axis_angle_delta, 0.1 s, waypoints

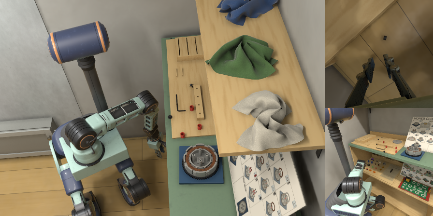R -145 395 99, 3 12 -99, 68 -73 -7, 29. Base. Camera 1091 17 2109, -60 21 -77, 43 90 -9

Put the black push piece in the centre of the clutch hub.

position: 1.5 0.6 -0.8; rotation: -0.03 -0.13 0.99 18.3
base: 0.0 0.0 0.0
